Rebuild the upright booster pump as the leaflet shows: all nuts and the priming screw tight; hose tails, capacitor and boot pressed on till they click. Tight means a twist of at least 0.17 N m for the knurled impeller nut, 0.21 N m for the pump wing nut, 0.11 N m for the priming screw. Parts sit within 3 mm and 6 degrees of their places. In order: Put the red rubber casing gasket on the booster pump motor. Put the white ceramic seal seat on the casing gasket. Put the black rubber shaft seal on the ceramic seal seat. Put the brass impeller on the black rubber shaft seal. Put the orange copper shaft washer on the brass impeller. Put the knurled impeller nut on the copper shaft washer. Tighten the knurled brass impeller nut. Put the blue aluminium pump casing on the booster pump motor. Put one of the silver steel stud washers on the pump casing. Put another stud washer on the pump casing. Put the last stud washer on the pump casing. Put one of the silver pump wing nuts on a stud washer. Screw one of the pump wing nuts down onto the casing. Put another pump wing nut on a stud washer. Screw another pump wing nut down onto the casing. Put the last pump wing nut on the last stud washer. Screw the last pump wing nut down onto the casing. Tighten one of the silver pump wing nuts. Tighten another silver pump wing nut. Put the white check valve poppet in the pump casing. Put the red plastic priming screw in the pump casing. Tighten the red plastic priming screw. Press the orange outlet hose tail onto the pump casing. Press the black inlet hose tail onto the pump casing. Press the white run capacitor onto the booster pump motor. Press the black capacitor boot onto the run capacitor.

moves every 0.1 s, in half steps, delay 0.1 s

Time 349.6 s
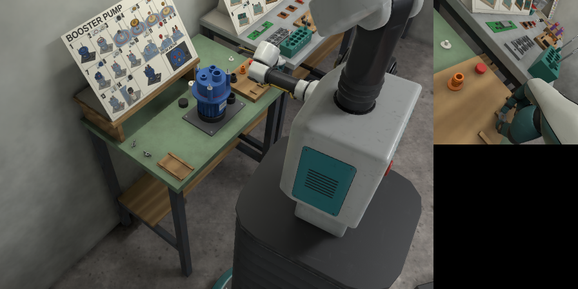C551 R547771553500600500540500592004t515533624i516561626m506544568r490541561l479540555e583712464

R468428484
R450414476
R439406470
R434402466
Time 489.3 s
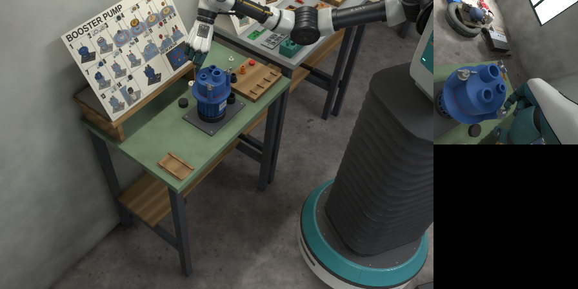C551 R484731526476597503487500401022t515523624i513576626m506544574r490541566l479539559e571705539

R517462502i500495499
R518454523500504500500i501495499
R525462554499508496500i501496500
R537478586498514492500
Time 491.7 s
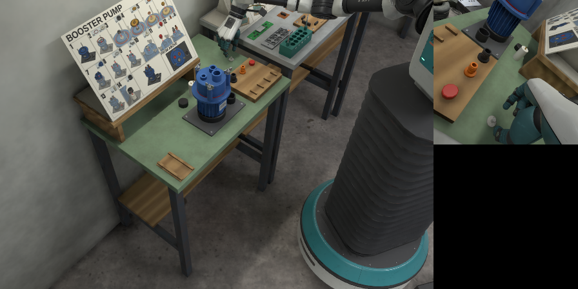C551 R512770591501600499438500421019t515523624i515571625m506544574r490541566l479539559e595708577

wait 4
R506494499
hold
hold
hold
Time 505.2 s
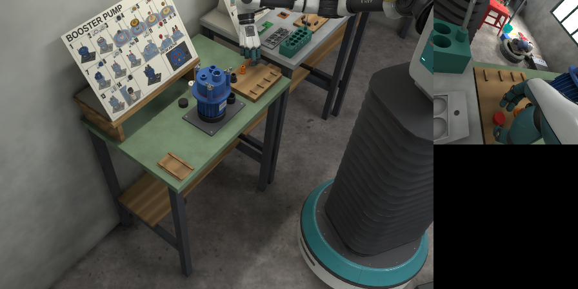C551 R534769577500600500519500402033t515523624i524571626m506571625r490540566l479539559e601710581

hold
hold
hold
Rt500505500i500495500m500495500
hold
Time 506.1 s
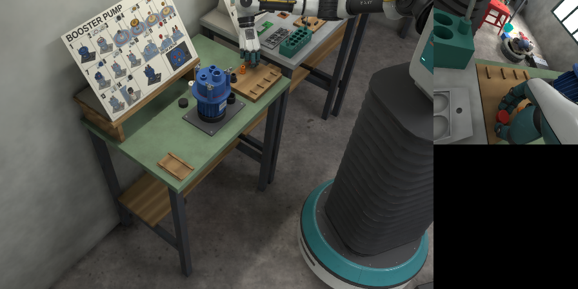C551 R534771577500600500519500402020t515529624i524563626m506564625r490540566l479539559e601711579

Rt499500500i500498500m500499500
Rt500505499i500497499m500498499
Rt501510497i499496498m500497498r500501498l500500498
Rt502513497i499494498m500495498r500500497
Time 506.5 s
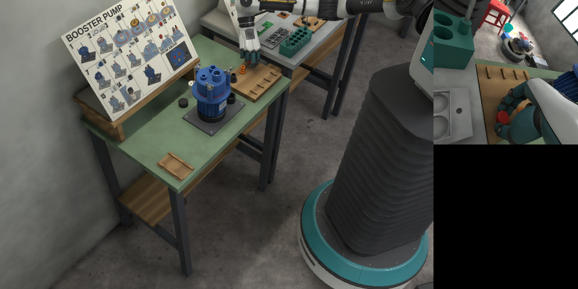C551 R534771577500600500519500402018t515529625i524561626m506562626r490540566l479539559e601711579

Rr500500497l501500497
Rt501512497i499493498m500494498r500500497
R501488498r500500497l501501498
R501474496r500500497l500500498
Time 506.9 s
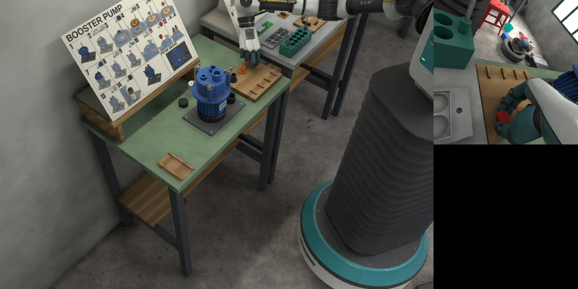C551 R534771577500600500519500402016t515530624i524561626m506562625r490540562l479539556e601711579

R498452490501502504500
R489434478502504508500r500500497l500500498
R478418460501506512500
R471410445501508514500
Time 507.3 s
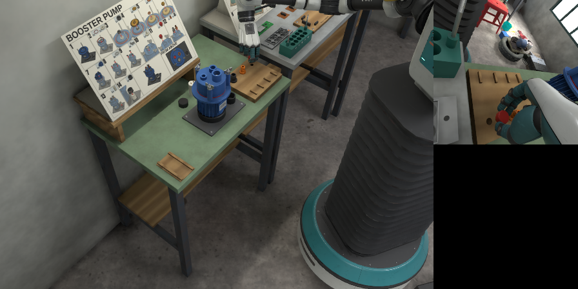C551 R532762575497600501518501402016t515530624i524561626m506562625r490540559l479540554e603708583

R465404438502510516500t502512497r500501498l500501498
R462404437502512518500
R462404435500512516500
R462406435499512515500r499502499l500501499
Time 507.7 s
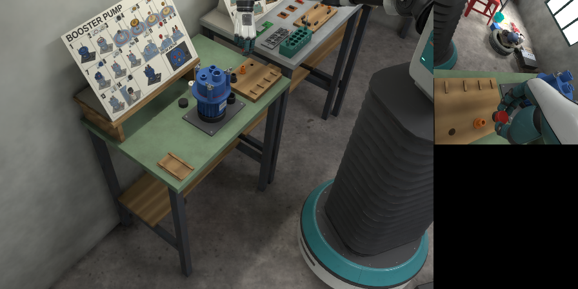C551 R524745563486599503511505401016t516530624i524561626m506562625r491541557l478541551e604702587

R457408432498514511500
R454418429497514507500
R449428422496514501500
R442442413495512497500
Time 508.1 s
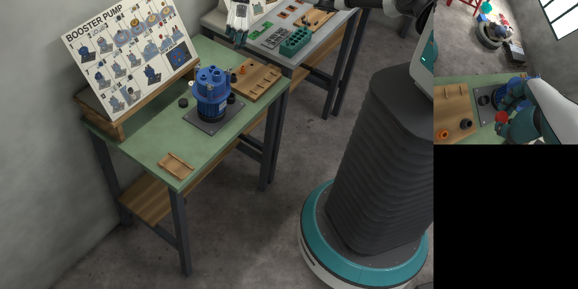C551 R515729551481598503502504400016t516530624i524561626m506562625r490542556l478542551e597703582

R437456408496512493500
R434472405497512488500
R434482403497514486500
R433490399496512484500
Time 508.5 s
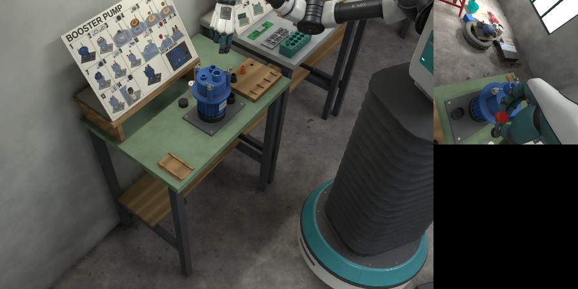C551 R503722533487599502494501400016t516530624i524561626m506562625r490542556l478542551e580708558

R437496406498510484500
R442500413499508486500
R455506431500506490500
R473516455501504494500
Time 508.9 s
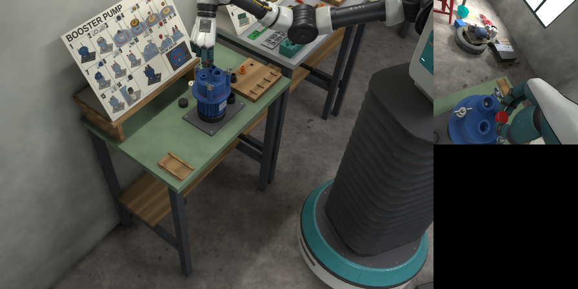C551 R491721516498600500487500401016t516530624i524561626m506562625r490542556l478542551e567699534

R487520478
R497514495500502500500
hold
hold
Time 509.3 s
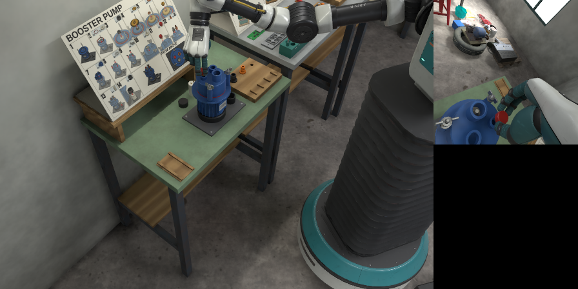C551 R488724511501600500486500401016t516530624i524561626m506562625r490542556l478542551e565692527

hold
hold
R504500499
R504502501
R504506501
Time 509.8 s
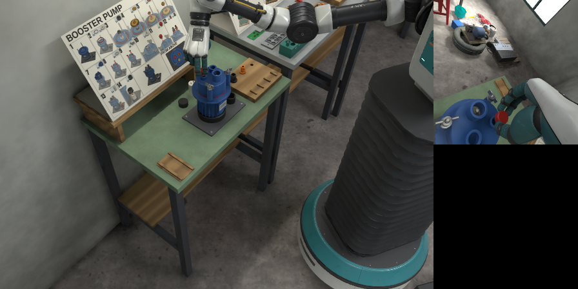C551 R488725511500600500486500401016t516530624i524561626m506562625r490542556l478542551e565692527

R504508501
R504508499
hold
R503496497m500497499r500501500
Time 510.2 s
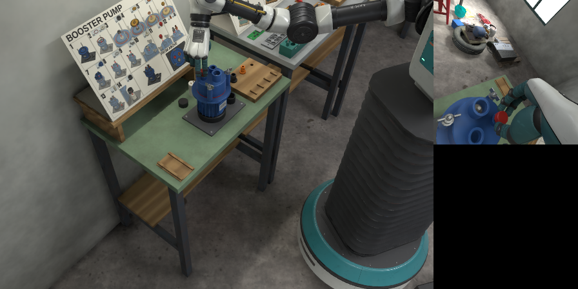C551 R488726512500600500486500401016t516529625i524560625m506560625r490542556l478542551e565693527

hold
hold
hold
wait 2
R503498497500516500500
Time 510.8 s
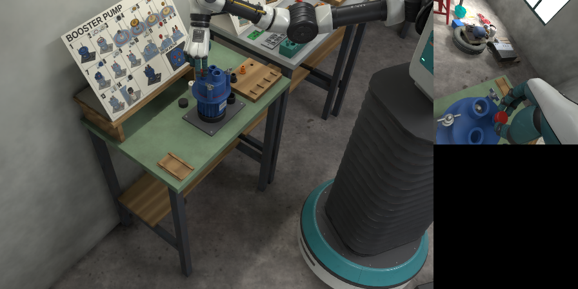C551 R488726512500600500486500401016t516529625i524560625m506561625r490543556l478542551e565693527

R503498497500530500500
R503498497500538502500
R503498497500540502500
R503498497500540500500
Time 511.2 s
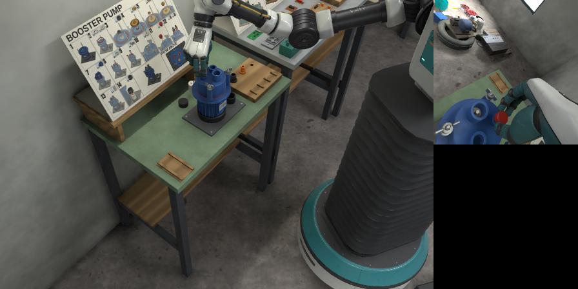C551 R488726512500600500468500405016t516529625i524560625m506561625r490543556l478542551e567700529

R503498497500540500500
R501498498500540500500
R503498497500540500500
R503498497500540500500
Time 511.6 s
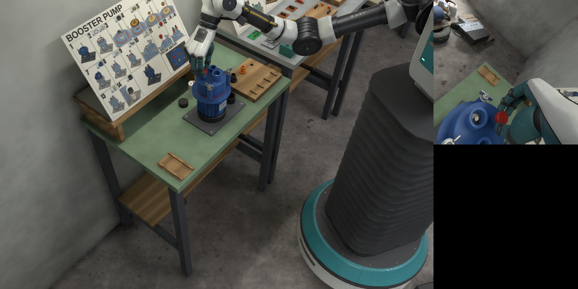C551 R488726512500600500444500417016t515529625i524560625m506561625r490543556l478542551e571708531

R503498497500540500500
R501498498500540500500
R501498498500540500500
R501498498500540500500
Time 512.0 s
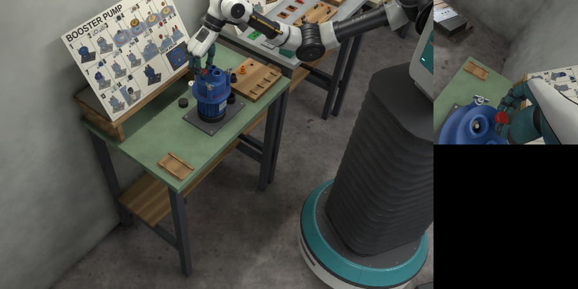C551 R488726512500600500427500432016t515529625i524560625m506561625r490543556l478542551e574714531

R503498497500540500500
R503498497500540500500
R503498497500540500500
R501498498500540500500
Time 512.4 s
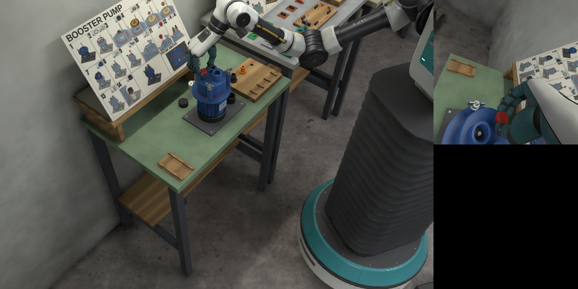C551 R488726512500600499410500456016t514529625i524560625m506561625r490543556l478542551e577718528

R501498498500540500500
R503498497502540500500
R503498497502538500500
R503498497500526500500t504514496
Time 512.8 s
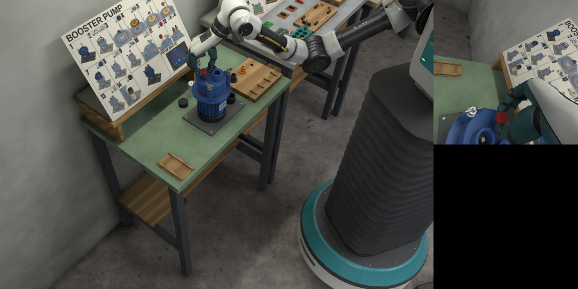C551 R488726512500600499402500480016t514530625i524560625m506561625r490543556l478542551e578720523

R503498497500512500500
hold
hold
R501494498
R501490498
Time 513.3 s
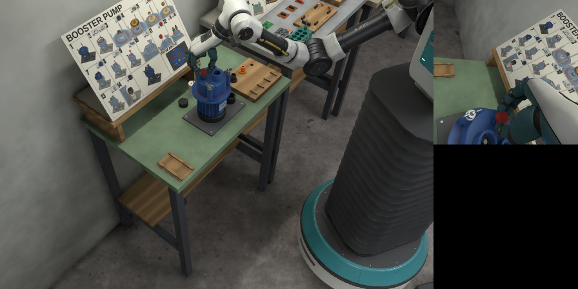C551 R488726512500600500401499489016t515530625i524560625m506562625r490543556l478542551e579721521

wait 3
Rt502507498i499497499m500498499
Rt500499500i500499500m500499500
Rt500498500i500502500m500502500
Rt500496500i500504500m500504500
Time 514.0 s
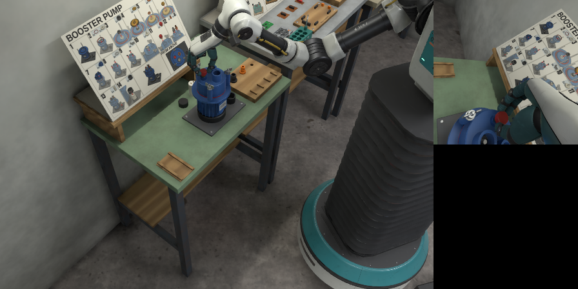C551 R488726512500600500401500489018t515529625i524560626m506562625r490543556l478542551e578720520

Rt500496500i500505500m500505500
hold
Rt501500500i500504500r500498503l500499504
hold
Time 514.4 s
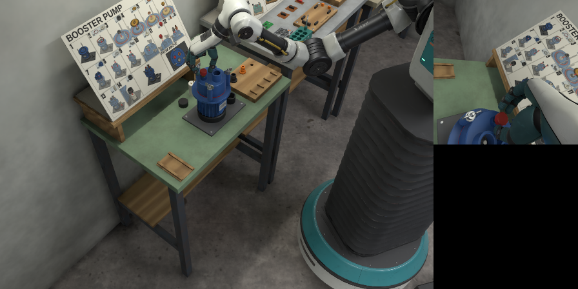C551 R488725512500600499401500489026t515525625i524565626m506567626r490543556l478542551e578720520

R504496499500488500500t500501500r500498503l501499504
R504496499500468500500r500500502l500500502
R504498499500450500500r500500502
R502500501500442500500r500500502l500500502
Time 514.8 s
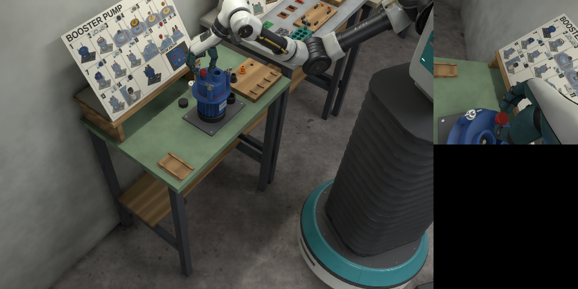C551 R488726512500600500402500480027t515525625i524568626m506567626r490541560l478540555e578720522

R504500499500440500500i500499500r500500502
R504500499500442502500r500500502
R503500497500442502500r500500502l500500501
R502498500500442500500t500501500r500500502l500500501
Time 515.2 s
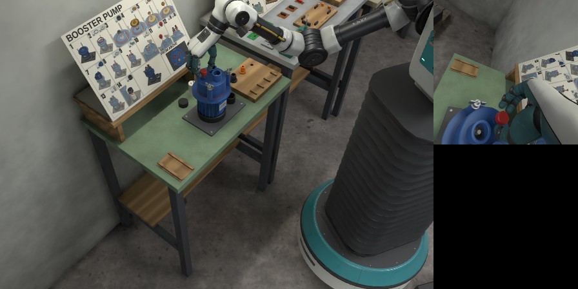C551 R488726512500600500417500445027t515526625i524567626m506567626r490541562l478540557e576717529

R502496500500452500500r500500502
R502494500r500500502l501500501
hold
Rl501499501
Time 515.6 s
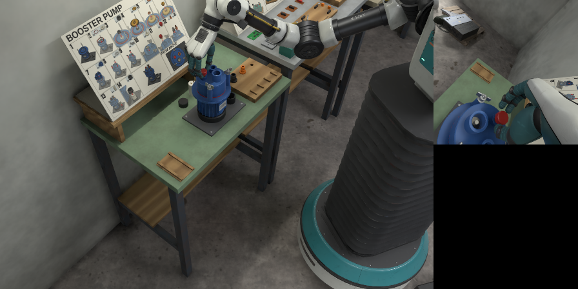C551 R488727512500600500436500423026t515526625i524567626m506567626r490541565l478540558e573711531

R503496497500500500500
hold
R505498497
R521498485
R538498477
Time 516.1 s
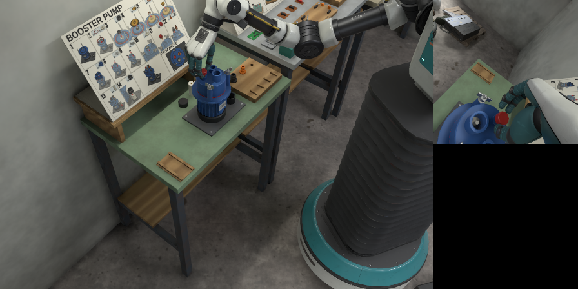C551 R488727512500600500437500422026t515526625i524567626m506567626r490541566l479539559e573711531

R533496492
R513496522
R487496540
R468498540t504496501
